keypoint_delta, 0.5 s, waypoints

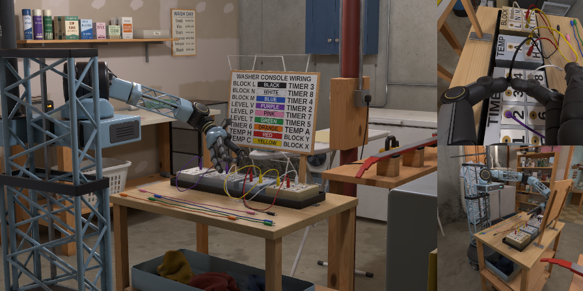R 69 491 2583, 58 62 -53, -64 -6 -77, 4, tips 0 -15 158, 30 103 173, 0 11 162, -30 90 178. Base. Camera 607, 0 16 99, 100 1 0

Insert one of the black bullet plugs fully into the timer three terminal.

R490513508499497495505497502t500511493i500498501m500480487r500502498
